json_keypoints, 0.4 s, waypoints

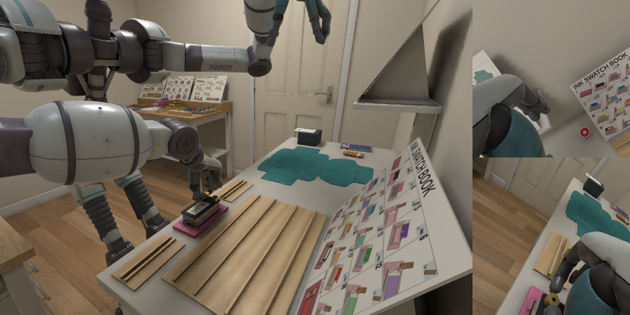R 493 9 49, 0 1 -100, 1 100 1, 8, tips 24 38 133, 28 77 135, 9 56 82. L 660 240 496, 0 0 -100, -100 0 0, 119, tips 22 14 152, 30 -130 154, 6 -130 154. Base. Camera 906 -455 412, -51 78 -36, 84 54 -2
{"right": {"points": [493.5, 8.7, 169.3, 493.3, -4.6, 49.2, 493.6, 23.2, 49.3], "thumb": [23.6, 38.4, 132.8], "index": [28.4, 76.9, 135.0], "middle": [8.9, 56.1, 81.7]}, "left": {"points": [659.8, 240.0, 615.6, 590.2, 239.7, 495.7, 729.2, 239.8, 495.6], "thumb": [21.5, 13.6, 151.9], "index": [29.9, -129.7, 153.6], "middle": [5.8, -130.2, 154.5]}, "base": [0.0, 0.0, 0.000]}

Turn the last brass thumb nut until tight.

{"right": {"points": [493.6, 8.7, 169.3, 493.5, -0.7, 49.2, 493.7, 19.3, 49.3], "thumb": [11.6, 45.5, 132.3], "index": [38.4, 70.1, 134.7], "middle": [8.9, 56.1, 84.4]}, "left": {"points": [660.0, 239.8, 615.7, 590.3, 239.6, 495.8, 729.3, 239.6, 495.6]}, "base": [0.1, 0.1, 0.000]}
